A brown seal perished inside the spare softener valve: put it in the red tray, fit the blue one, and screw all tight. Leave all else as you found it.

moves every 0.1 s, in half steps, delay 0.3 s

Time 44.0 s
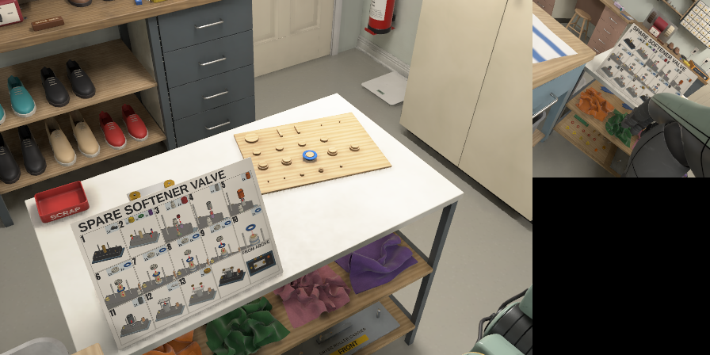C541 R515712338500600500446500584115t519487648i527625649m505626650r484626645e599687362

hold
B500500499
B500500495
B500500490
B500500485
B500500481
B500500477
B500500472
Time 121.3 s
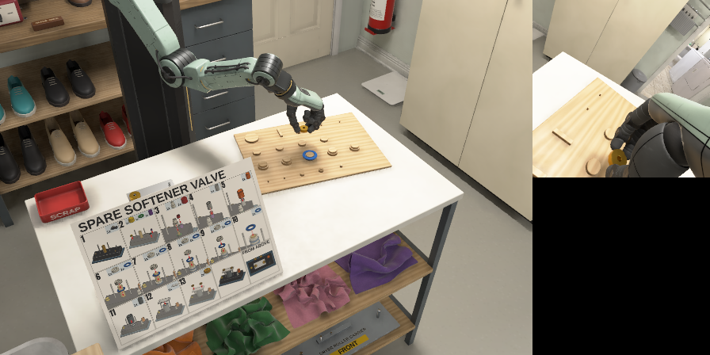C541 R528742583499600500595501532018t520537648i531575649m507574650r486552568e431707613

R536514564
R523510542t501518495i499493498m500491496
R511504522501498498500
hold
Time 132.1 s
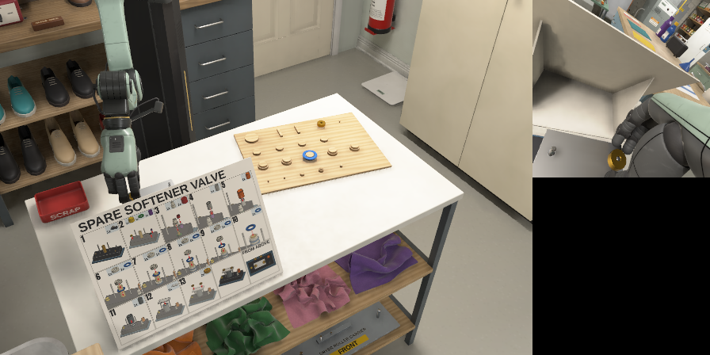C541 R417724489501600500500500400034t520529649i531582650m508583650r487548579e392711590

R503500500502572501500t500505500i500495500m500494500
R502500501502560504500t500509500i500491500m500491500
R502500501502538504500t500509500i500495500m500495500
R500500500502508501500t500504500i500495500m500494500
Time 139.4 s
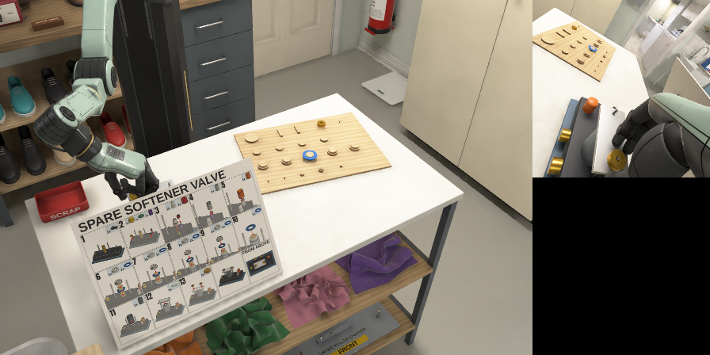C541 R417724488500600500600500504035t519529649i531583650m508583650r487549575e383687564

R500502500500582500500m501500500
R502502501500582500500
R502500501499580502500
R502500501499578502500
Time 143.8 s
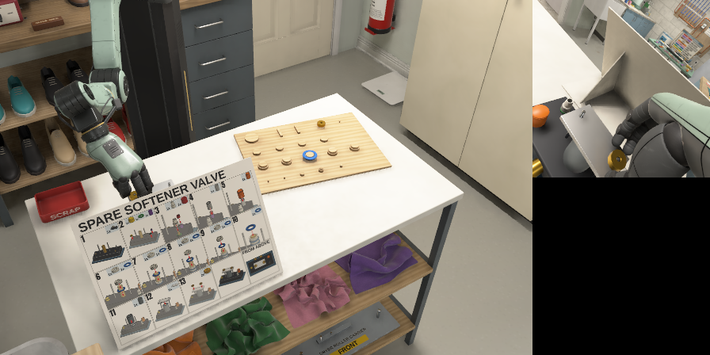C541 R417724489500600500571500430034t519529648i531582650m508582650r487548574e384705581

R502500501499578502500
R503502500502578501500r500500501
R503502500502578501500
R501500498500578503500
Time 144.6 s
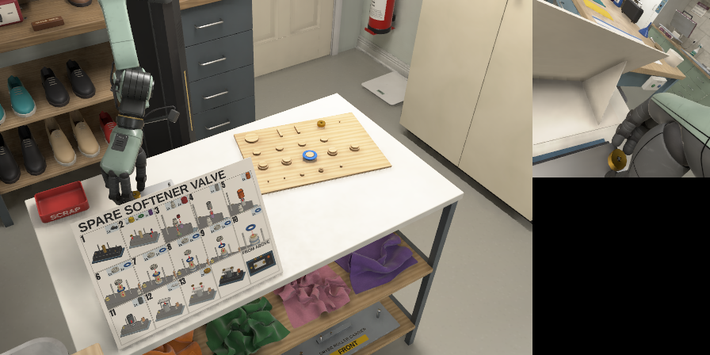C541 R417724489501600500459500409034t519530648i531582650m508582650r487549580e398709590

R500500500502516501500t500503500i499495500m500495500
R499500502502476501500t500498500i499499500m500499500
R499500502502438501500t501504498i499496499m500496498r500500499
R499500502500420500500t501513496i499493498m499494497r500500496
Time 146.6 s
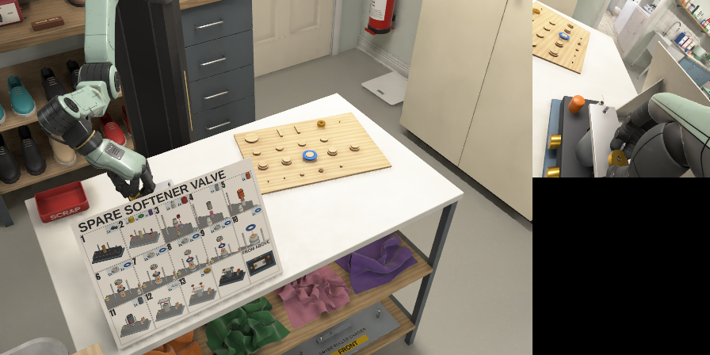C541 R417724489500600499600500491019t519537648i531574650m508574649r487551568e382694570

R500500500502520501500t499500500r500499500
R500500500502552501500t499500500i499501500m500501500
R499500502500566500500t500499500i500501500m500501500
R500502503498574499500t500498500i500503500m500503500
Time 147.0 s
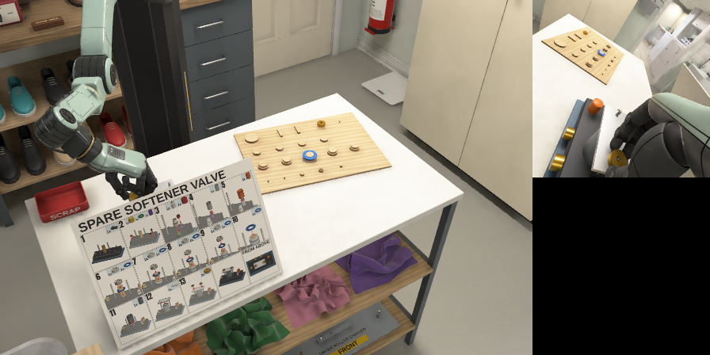C541 R417724488500600500599500516021t520535648i531575650m508575649r487551568e383684562

R502502501498580499500t501494500i500507500m500506500r500499503
R502500501500582500500t501494500m500506500r500499506
R500500500500582500500t500497500i500504500r500500508
R500500500499582502500m500501500r500499507
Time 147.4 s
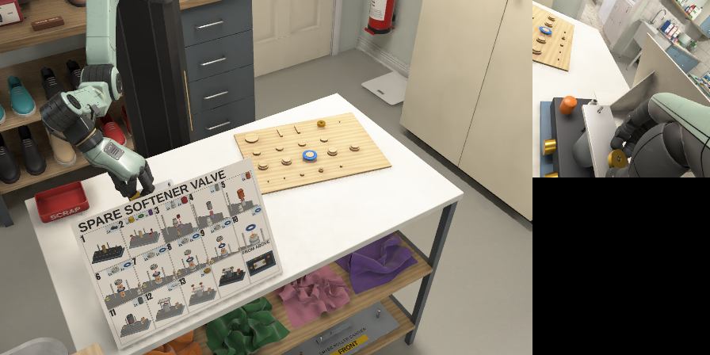C541 R417724489500600500594500465025t519533648i531578650m508578649r487550568e382697572

R502500501499580502500t500501500r500499506
R502500501499578502500
R502500501499578502500
R500500500499578502500r500500501
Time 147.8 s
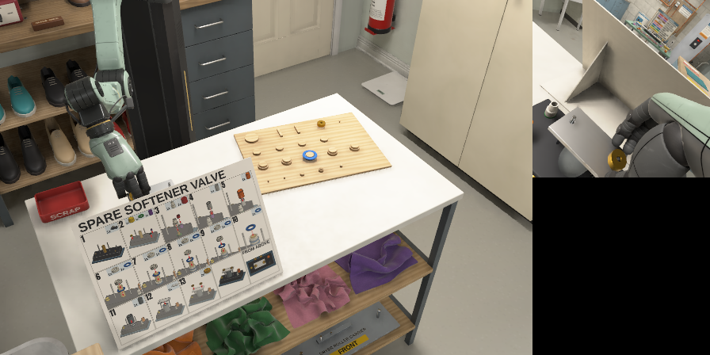C541 R417724489500600500554500416035t519529648i531583650m508583650r487549576e386708584

R500500500500578503500
R503500500502578501500
R503500500500580503500
R501500498500578503500t500502500i500497500m500498500
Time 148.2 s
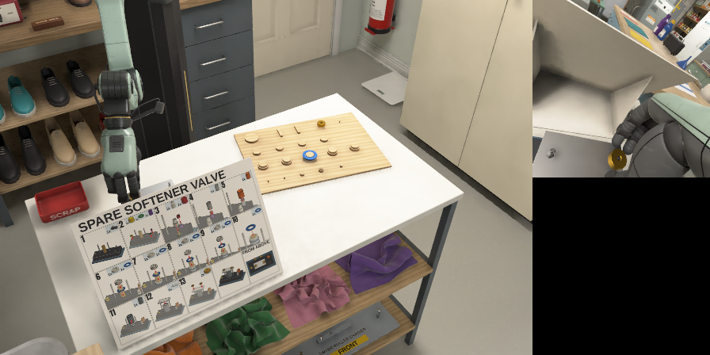C541 R417724489501600500497500400034t519530648i531583650m508583650r487548579e392711590

R501498498500570503500t500506500i500493500m500494500
R503498500500556503500t500509500i500490500m500491500
R500500500502534501500t500509500i500494500m500496500
R500500500502514501500t500500501
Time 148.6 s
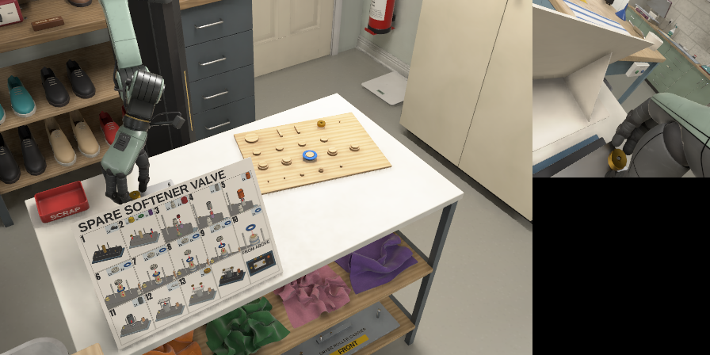C541 R417724489501600499441500419032t519531648i531581650m508582650r487548580e401707588

Rt501504499i499497499m500498499r500500499
Rt501510497i499494498m500495498r500500496
Rt501512496i498493498m500494498
Rt501513496i499491498m500492498r500500496
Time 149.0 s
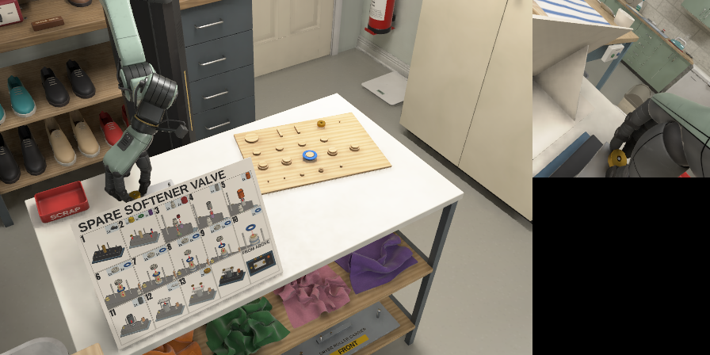C541 R417724489500600500425500434022t519535649i531576651m508577650r487548580e406703584

R499500502500486500500r500500497
R499500502500454500500r500500497
R499500502500428500500t501514496r500500497
R499500502500420500500t501516495i498491497m500492497r500501497
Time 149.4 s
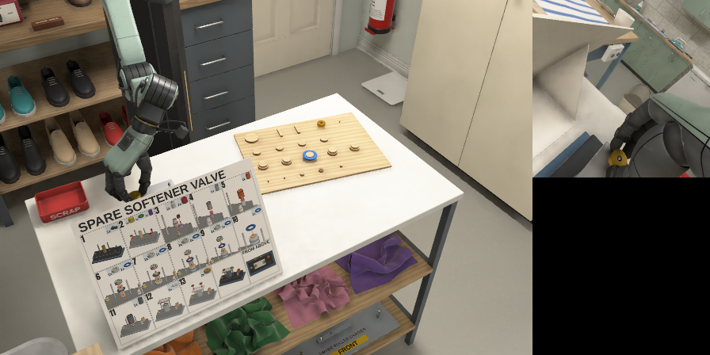C541 R417724488500600500426500433019t520537648i531575650m508575650r487548575e406703584

R499500502500420500500t501518495i498490497r500501497
R499500502501420498500t501519494m500491496r500501497
R499500502500418497500r500501497
R499500502500420497500r500501498
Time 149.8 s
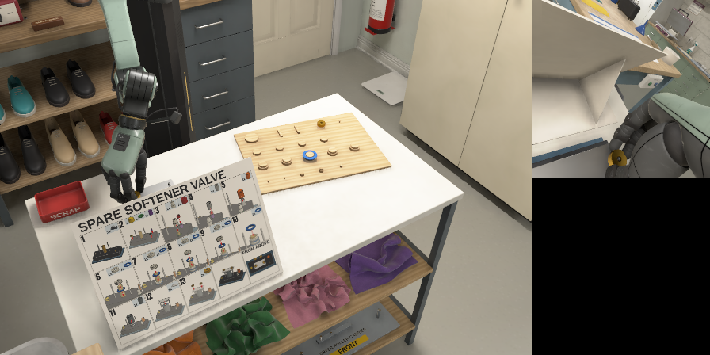C541 R417724489499600500470500405018t520537648i532574650m508575650r487549571e399709589

R499500502501420498500
R498500499501420498500r500502499
R498500499501420498500
R500500500501420498500
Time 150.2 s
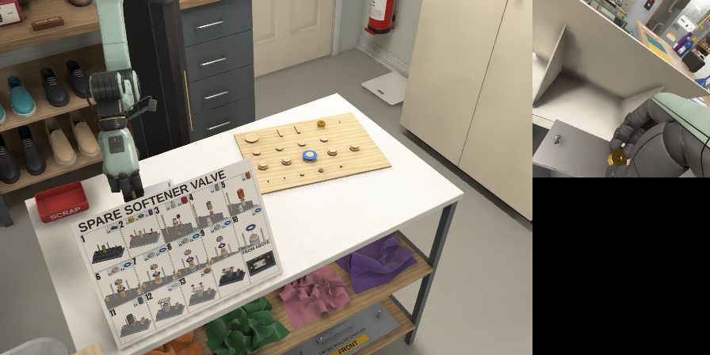C541 R417724489499600500531500405018t520537648i532574650m508575650r487550568e391711589

R500500500501418498500
R498500499501418498500
R498500499501420498500
R501500498501424498500
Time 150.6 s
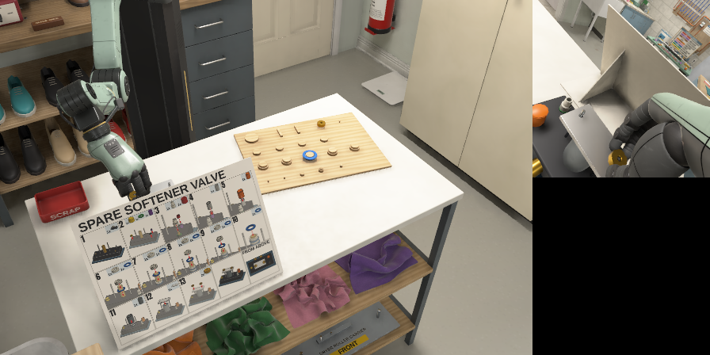C541 R417724489499600500580501441018t520537648i532574650m508575650r487552567e384705581

R501500498501430498500
R500500500500442500500t500511497i498494498m500495498
R501500498500464500500t500502500i500499500m500499500
R501500498500496500500t500499500i500501500m500501500
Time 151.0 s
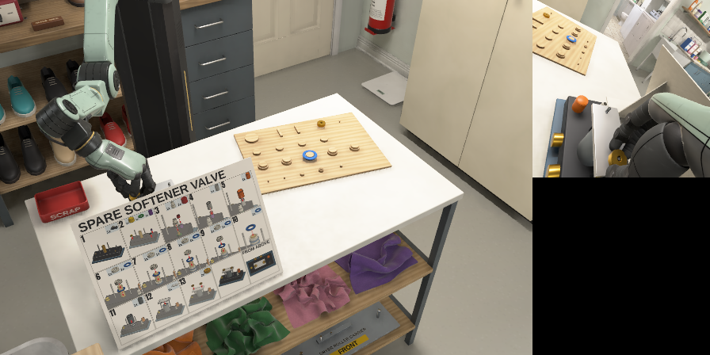C541 R417724488500600500600500497018t520537648i532573650m508575649r487552567e382693568

R500500500500534500500
R500500500500560500500t500500499i500501500m500501500
R499502502500570500500i500501500m500501500
R500500503500578500500t500497500i500504500m500504500
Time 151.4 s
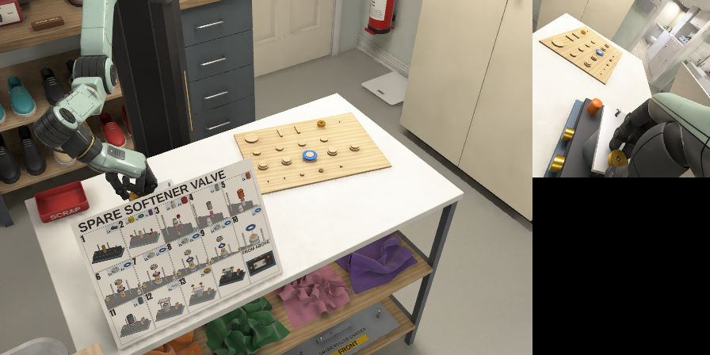C541 R417724488500600500599500513021t520535649i532575651m508576650r487552567e383685562

R502500501500582500500t500493500i499510499m500507500r500498505
R502500501500582500500r500498506
R502500501499582502500t500497500i499504499m500503500r500499506
R500500500499580502500r500499507
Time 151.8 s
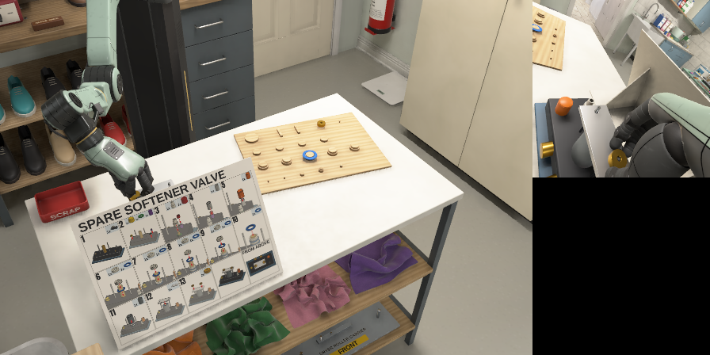C541 R417724489500600500591500458026t520533648i532577651m508579650r487552567e382698574

R500500500499578502500i500498500r500499506
R502500501499578502500r500498505
R502500501499578502500
R503500500499578502500
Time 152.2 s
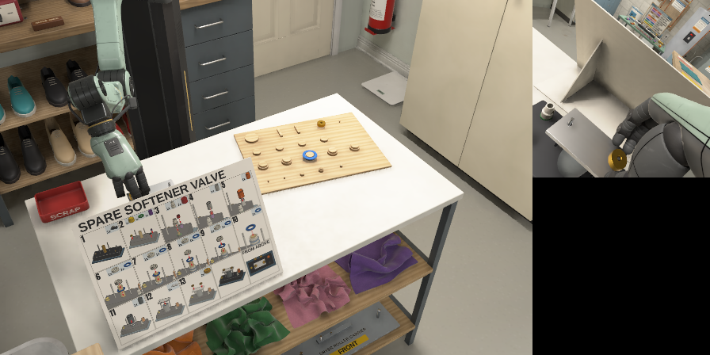C541 R417724489501600500549500413035t520529648i531583649m508583650r487550576e386708585

R503500500500578503500
R501500498500578503500
R501500498500580503500
R502500501502576501500t500503500i500497500m500496500
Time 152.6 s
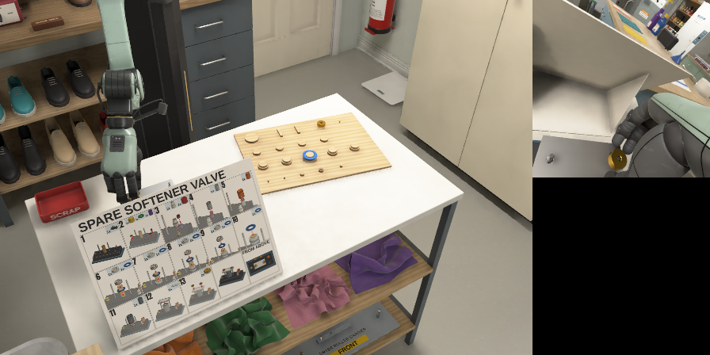C541 R417724489501600500491500400035t520529648i531583650m508583650r487548579e393711590

R502500501502568501500t500507500i500493500m500492500
R501498498500548503500t500510500i500490500m500490500
R501498498500522503500t499509500i500496500m500495500
R500500500502482501500t499499500m500500499
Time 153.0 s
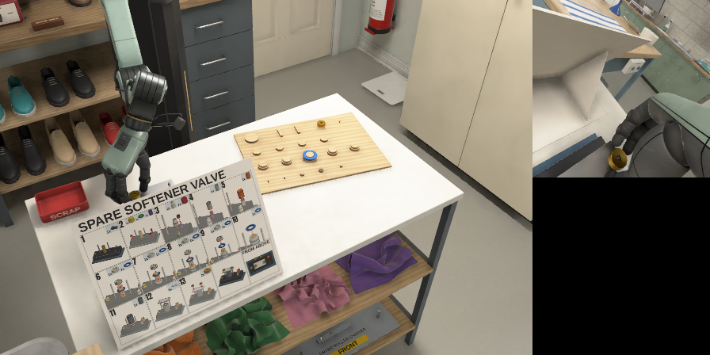C541 R417724489501600500437501422032t520530648i531581650m508581650r487548579e402706587

R499500502502442501500t500503499i499499499m500496498
R499500502500422500500t501510497i499495499m500492497r500500497
R499500502498420499500t502518494i498491497m499490496r500500496
R499500502498420499500
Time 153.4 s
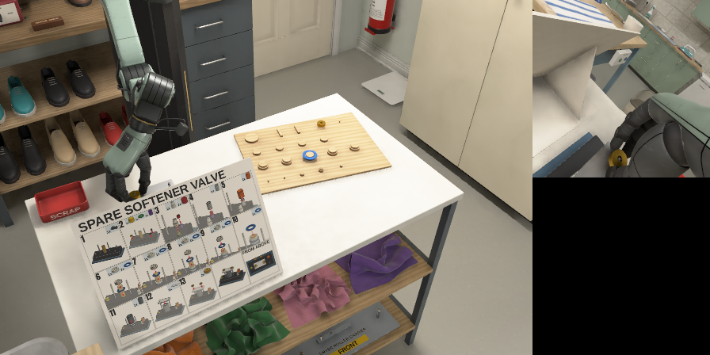C541 R417724489500600500435500424023t519535649i531576650m508577650r487548579e405704585

R500500500500420500500t501517495i499490497m500491497r500500497
R500500500501420498500r500500497
R500500500500420497500r500500497
R500500500500420497500i498491498r500501497
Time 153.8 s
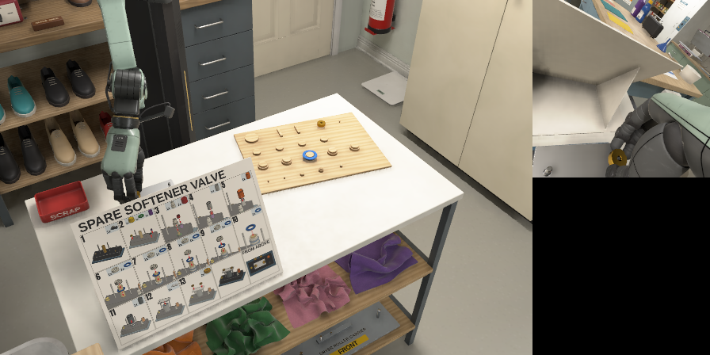C541 R417724489499600500491500400018t520537648i530575649m507574649r487548576e396710590

R500500500501420498500i498492498r500501497
R500500500501420498500
R500500500501422498500r500501497
R500500500501420498500
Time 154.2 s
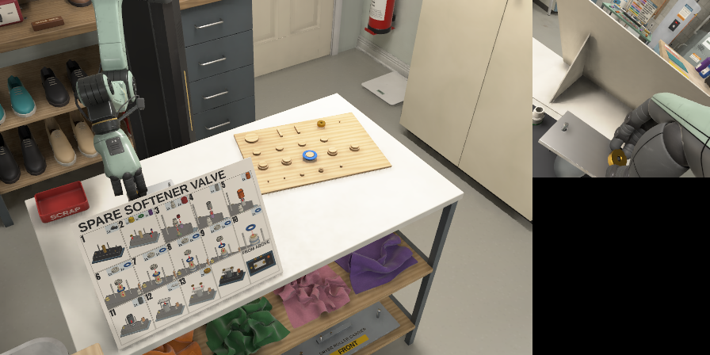C541 R417724489499600500551500414018t520537648i531574650m508574650r487549572e388709587

R500500500501418498500
R500500500500422500500r500502499
R500500500500426500500
R500500500501432498500t501516495m499493497
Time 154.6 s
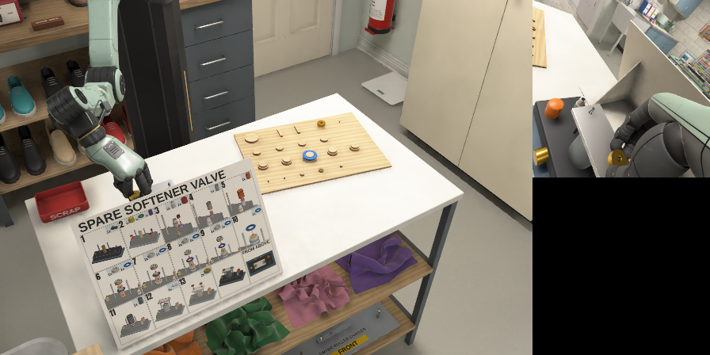C541 R417724488500600500592500460018t520537648i531574650m508574650r487550569e383701577

R500500500501452498500t500507498i499497499m500497499r500499500
R500500500500476500500t500499500i500501500m501500500
R500500500499512502500m501501500
R500500500499546502500i500501500m500501500
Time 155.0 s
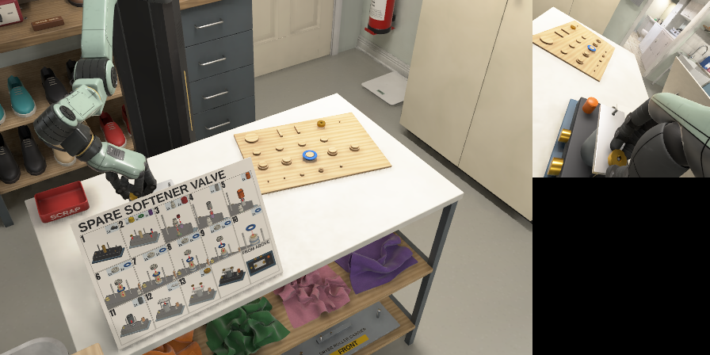C541 R417724488500600500599499513018t520537648i531574650m508574650r487552568e383687564

R499500502500564500500t500499500i500501500m500501500
R499500502500574500500i500502500m500502500
R499500502500580500500t501495500i500507500m500506500r500499502
R502502501500584500500t500495500m499507499r500499506
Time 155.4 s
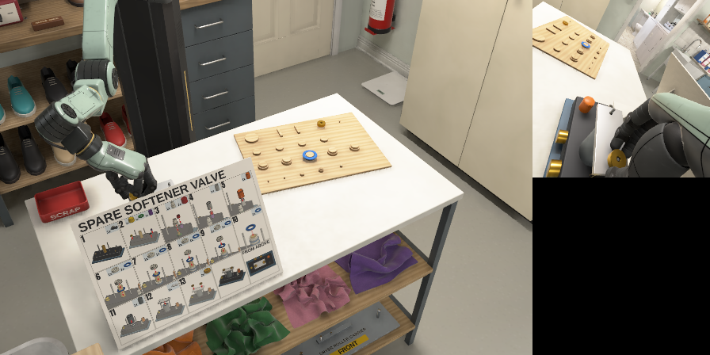C541 R417724488500600500600500497023t520534648i531576650m509576650r487551568e383689565

R502502501500582500500t500497500m499505500r500499506
R502500501497580500500t499499500i500501500r500499507
R502498501497580500500r500499506
R500500500499580502500r500499505
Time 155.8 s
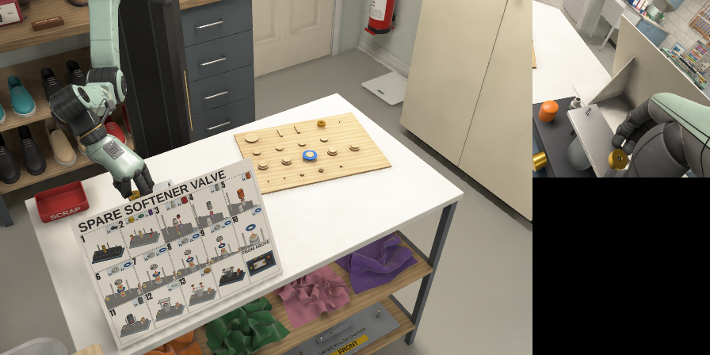C541 R417724489500600501579500439033t520530648i531582650m508582649r487549572e383703578

R500500500499578502500
R503500500499578502500
R503500500500578503500
R501498498500578503500
